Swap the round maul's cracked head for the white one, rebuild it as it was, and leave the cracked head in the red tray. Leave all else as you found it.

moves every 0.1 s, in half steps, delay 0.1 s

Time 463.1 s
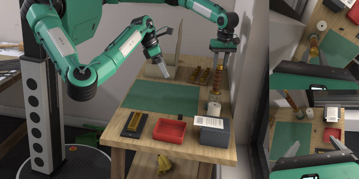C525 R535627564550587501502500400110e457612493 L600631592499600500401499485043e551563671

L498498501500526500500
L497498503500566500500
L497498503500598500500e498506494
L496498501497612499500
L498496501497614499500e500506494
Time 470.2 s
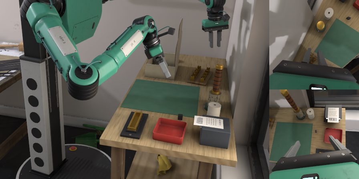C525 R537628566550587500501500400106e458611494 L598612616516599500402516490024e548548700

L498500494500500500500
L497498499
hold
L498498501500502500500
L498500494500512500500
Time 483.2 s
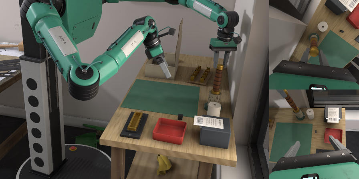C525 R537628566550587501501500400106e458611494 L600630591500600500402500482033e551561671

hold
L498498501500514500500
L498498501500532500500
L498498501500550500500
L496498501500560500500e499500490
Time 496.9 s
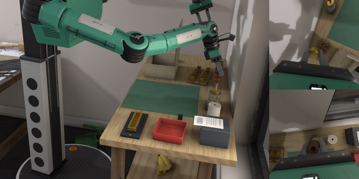C525 R603633593542591493483500401032e500594549 L594597656542591497409542506032e530546741

R497406499
R491410503
R467428515
R442456528
R431500540
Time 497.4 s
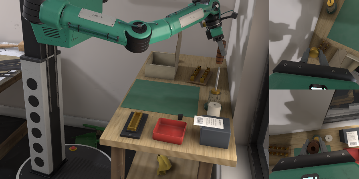C525 R599612595542591493483500401032e501587546 L594597656542591497409542506032e530546741

R435538552
R445568557500498500500
R456582557
R460586556500496500500
R460584556
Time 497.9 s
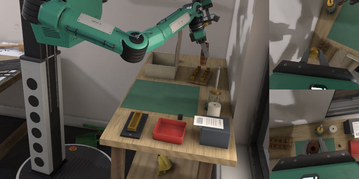C525 R585626609542590493484500401032e498600548 L594597656542591497409542506032e530546741

R460584556501498502500
R462584555500496500500
R462584555
R460584556
R462582555500498500500
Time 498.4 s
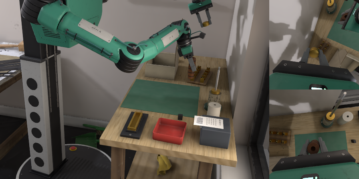C525 R575649624542590494487500401032e493612555 L594597656542591497409542506032e530546741

R464582550500496500500
R476574534
R486566513
R492548503
R496530499
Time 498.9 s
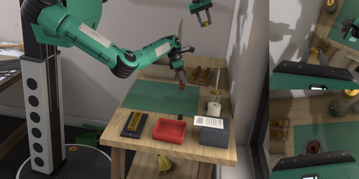C525 R569669633542591495488500401032e489620561 L594597656542591497409542506032e530546741

R497512499
hold
hold
hold
R497498499
hold
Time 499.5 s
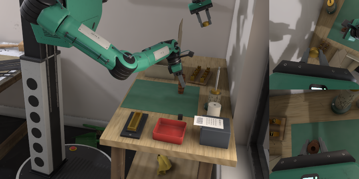C525 R569671633542590495488500401032e489621561 L594597656542591497409542506032e530546741

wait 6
R497498499500500500529
hold
hold
hold
R496494499
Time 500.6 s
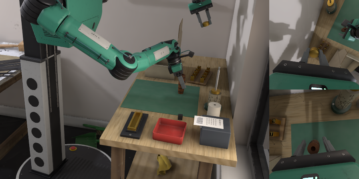C525 R569672633542590495488500401061e489621561 L594597656542591497409542506032e530546741

R490482501
R484466501
R475444500
R471428501
R477414501
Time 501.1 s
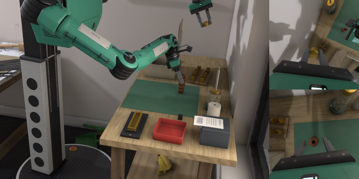C525 R565661633543590495488500401061e490619558 L594597656542591497409542506032e530546741

R485406499
R498402488
R512410473501502497500
R531432447500502494500
R542456424499504490500
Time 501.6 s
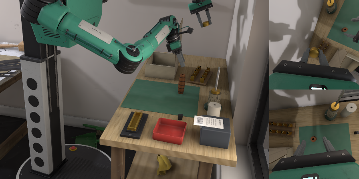C525 R567639628544589495488500401061e494610553 L594597656542591497409542506032e530546741

R549474414498504488500
R552482411498504488500
R552486411498504488500
R549492414498504488503
R543514422499502490500
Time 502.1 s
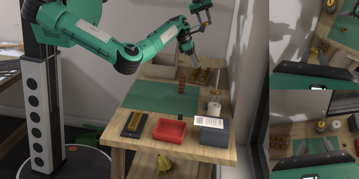C525 R581634605553584492484500401064e493606539 L594597656542591497409542506032e530546741

R536542433499502490504
R521566457
R506574481
R499560496
R496538499
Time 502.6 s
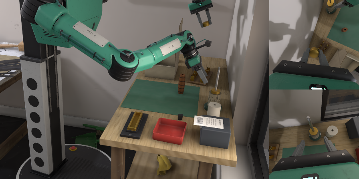C525 R587650596556582491483500401068e489612535 L594597656542591497409542506032e530546741

R496516501
hold
hold
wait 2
R509504497
R523510494
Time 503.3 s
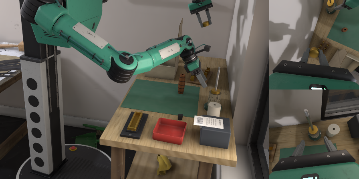C525 R587652596557582491483500401068e488613536 L594597656542591497409542506032e530546741

R537516492500502500500
R544520492
R544520492
R539518491499500498500
R529512492
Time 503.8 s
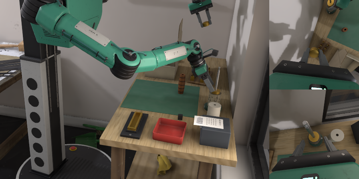C525 R598658594556582490482500402068e492611544 L594597656542591497409542506032e530546741

R520508495
R509502495
hold
hold
R496498499500500500460
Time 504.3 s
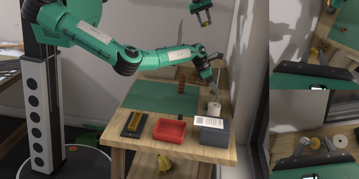C525 R602660593557582490482500402068e493610546 L594597656542591497409542506032e530546741

R498498501500500500460
R498498501500500500460
R497496499500500500460
hold
hold
R497480499
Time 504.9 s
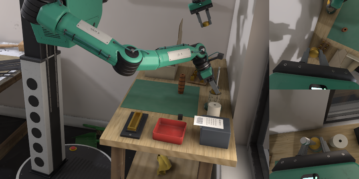C525 R602660593556582490482500402041e493610546 L594597656542591497409542506032e530546741

R498458501
R498434501
R496420499
R497410499
R497408499
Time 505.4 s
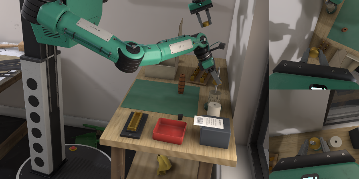C525 R602643593556582490482500402041e495604543 L594597656542591497409542506032e530546741

R497406499
R496408499
R484414503
R468426505
R440460510
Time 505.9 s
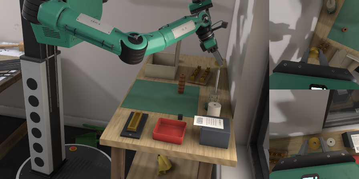C525 R599621594556582490482500402041e498595540 L594597656542591497409542506032e530546741

R419500515
R422546514
R438576510e470562485
R448594509
R452596508
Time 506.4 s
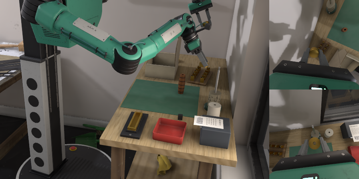C525 R582634597556582490482500402041e491607533 L594597656542591497409542506032e530546741

R454594507
R452596508
R452594508
R454594507
R458592506
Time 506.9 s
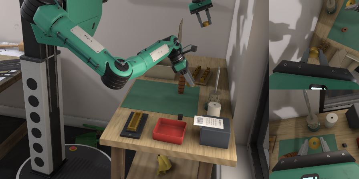C525 R571659599556582490482500402041e482620531 L594597656542591497409542506032e530546741

R460588507
R472578505
R485564501
R494546500
R496528499
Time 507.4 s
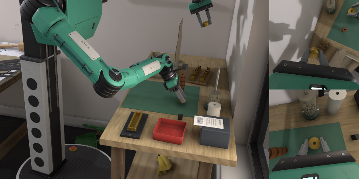C525 R565679600556582490482500402041e476629533 L594597656542591497409542506032e530546741

R497512499
hold
R497498499
hold
R497498499500500500529
hold
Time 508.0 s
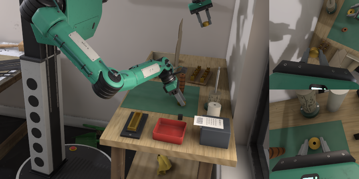C525 R565681600556582490482500402043e475629533 L594597656542591497409542506032e530546741

hold
hold
R496496501
R488484502
R480470503499500498500
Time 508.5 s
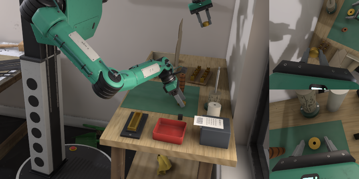C525 R564680601556582490482500402070e475629533 L594597656542591497409542506032e530546741

R475448502499500496500
R479434501498500494507
R521440493497500486500
R568456483496500476508
R590468480495500472500
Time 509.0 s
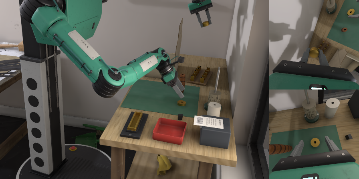C525 R568666600565575488482500402082e477625530 L594597656542591497409542506032e530546741

R585476482495500474500
R564482484497500480500
R540486488497500486500
R519490494
R504496499499500498503
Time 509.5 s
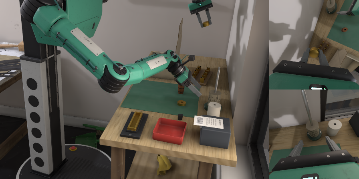C525 R583662597575564486482500402082e481622533 L594597656542591497409542506032e530546741

R499498498
hold
hold
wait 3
R513504495
R530510494
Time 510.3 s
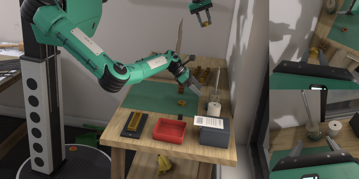C525 R584663596575564486482500402085e481622533 L594597656542591497409542506032e530546741

R545514491501498497500
R556518490
R557520487
R552518491
R539512491
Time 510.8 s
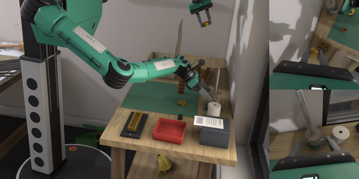C525 R597668594576564487483500401085e486619541 L594597656542591497409542506032e530546741

R525506494
R511502496
hold
hold
R497496499500500500460
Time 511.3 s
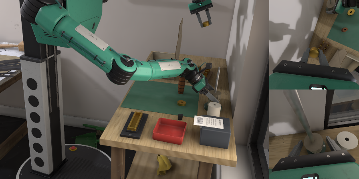C525 R603670593576564487483500401085e487618544 L594597656542591497409542506032e530546741

R497498499500500500460
R497498499500500500460
R496498499500500500460
R496498499500500500490
R497498499500500500490
R497498499500500500490
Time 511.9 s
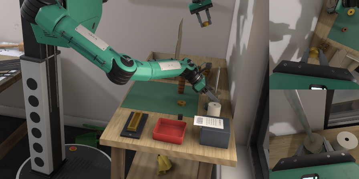C525 R603669593576564487483500401055e487618544 L594597656542591497409542506032e530546741

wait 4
R497478499
R497456499
R498428501
R498412501
R498402501
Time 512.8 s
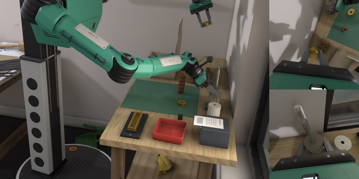C525 R603657593576564487483500401055e489614540 L594597656542591497409542506032e530546741

R497404499
R499402498
R500402500
R498404501
R497404499
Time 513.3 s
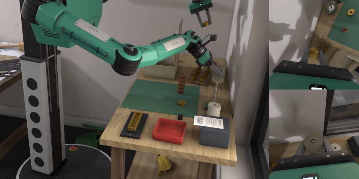C525 R603632593576564487483500401055e493603536 L594597656542591497409542506032e530546741

R496404499
R492406494502500499500
R471426476
R444454454
R427488440e462522431
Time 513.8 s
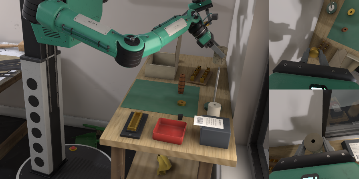C525 R597612589576564487483500401055e493596528 L595597656542591497409542506032e530546741

R421516434500502500500
R422542433500506500500
R424556437498508501500
R424564439498506501500
R424564439500506500500
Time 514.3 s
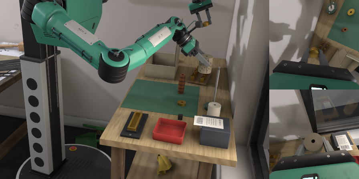C525 R578623572575564484479500402055e478605510 L594597656542591497409542506032e529546741

R424566437500508500500
R424564439500508500500
R424562439500506500500
R425562441500506500500
R428560442500506500500
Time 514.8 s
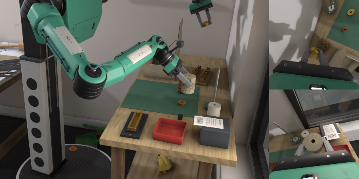C525 R559640556574564480473500404055e458614495 L594597656542591497409542506032e530546741

R433554447500506500500
R447540457500506500500
R465528472
R483512487
hold
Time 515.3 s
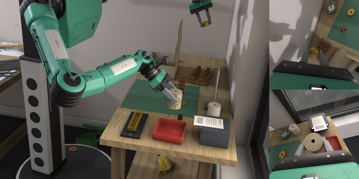C525 R547650546573564477470501405055e445616489 L594597656542591497409542506032e530546741

hold
R498498501
hold
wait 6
R495504485
R491514467
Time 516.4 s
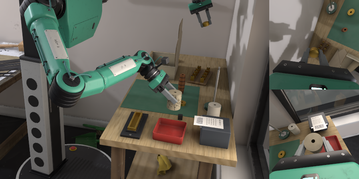C525 R547650546573564477470500405055e444616489 L594597656542591497409542506032e530546741

R484528446
R480540435
R483552444
R488558466
R493560485
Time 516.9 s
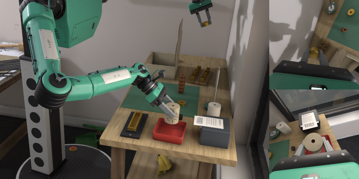C525 R544663533573564477470501405055e434616484 L594597656542591497409542506032e530546741

R497554497
R496542501
R496528501
R496514501
hold
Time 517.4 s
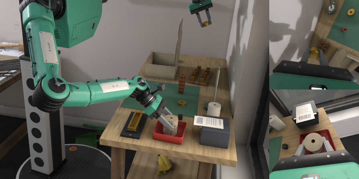C525 R544673532573564477470500405055e433620486 L594597656542591497409542506032e530546741

hold
R497500499500500500519
hold
hold
hold
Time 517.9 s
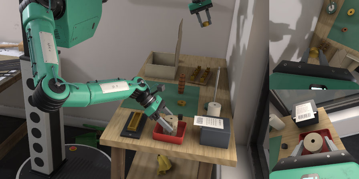C525 R544673532573564477470500405074e433620486 L594597656542591497409542506032e530546741

R496496501
R487486505
R473476509
R458462512
R450452519
R460448531
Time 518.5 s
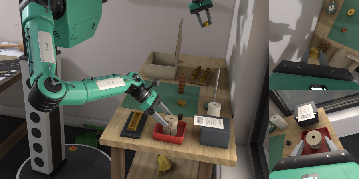C525 R536666535574564477470500405074e429618484 L594597656542591497409542506032e530546741

R486452545500498500503
R531470553500496500500
R567488555500496500500
R583498556500496500500
R583500556500496500503
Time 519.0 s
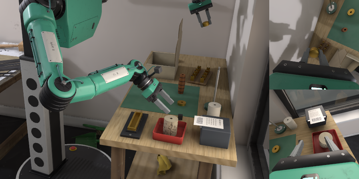C525 R546660548574564479473500404077e442620490 L595597656542591497409542506032e530546741

R583498558500496500500
R583498556500496500500
R583498556500496500500
R582500555500496500503
R577498552501494497500
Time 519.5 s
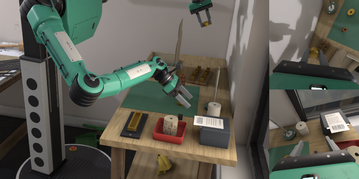C525 R569660563574564481476500403083e463622506 L594597656542591497409542506032e530546741

R569498548
R552498535500498500500
R533498523500498500500
R514498510
hold
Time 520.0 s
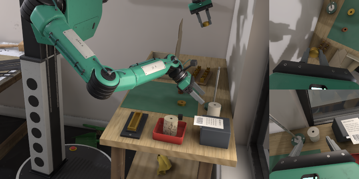C525 R581660572575564483478500402083e472621516 L594597656542591497409542506032e530546741

hold
hold
hold
R511510496
R525522492
R539532489
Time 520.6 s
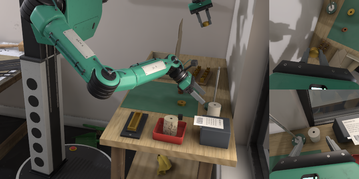C525 R583662572575564484478500402083e473621518 L594597656542591497409542506032e530546741

R545538489
R544540487500500500500
R540536488
R532526489
R521516493
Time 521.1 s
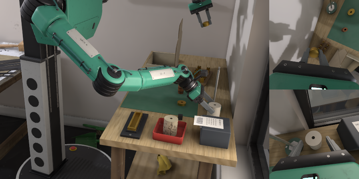C525 R595672569575564483478500402083e478622526 L594597656542591497409542506032e530546741

R509508497
hold
hold
R495498498500500500460
R497498497500500500460
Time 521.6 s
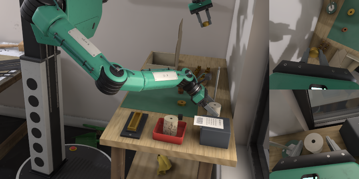C525 R597674569575564484478500402083e479622527 L594597656542591497409542506032e530546741

R497498499500500500460
R498496501500500500460
R497496499500500500490
R497496499500500500490
R497496499500500500490
hold
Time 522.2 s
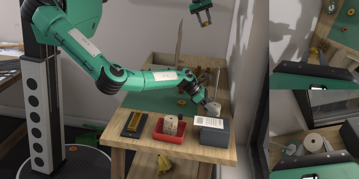C525 R597674569575564483478500402056e479622527 L594597656542591497409542506032e530546741

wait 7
R496478499
R496458499
R496436499
R494422502
R491406505
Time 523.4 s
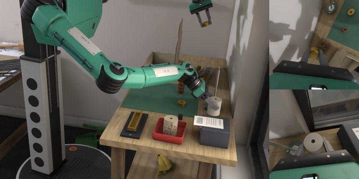C525 R597662569575564483478500402056e480617523 L594597656542591497409542506032e530546741

R485400505500498500500
R483396506500496500500
R482396508
R480396509500498500500
R480394509499496498500
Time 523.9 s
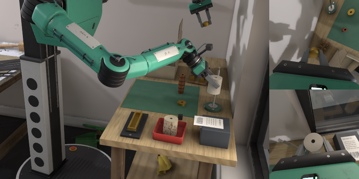C525 R593636571575565485481500402056e482607516 L594597656542591497409542506032e530546741

R482400508
R484408508502498499500
R487430505
R491452503500498500500
R494476500
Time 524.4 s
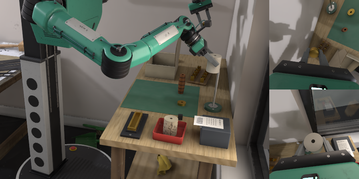C525 R589616572575564487483500402056e484599513 L594597656542591497409542506032e530546741

hold
hold
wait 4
R505498513
R516498528
R526496544
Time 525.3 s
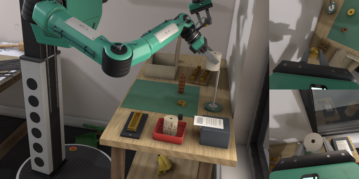C525 R590615574575564487483500401056e486598516 L594597656542591497409542506032e529546741

R531496553e532500557
R532496557
R531498555
R529500549
R522506541
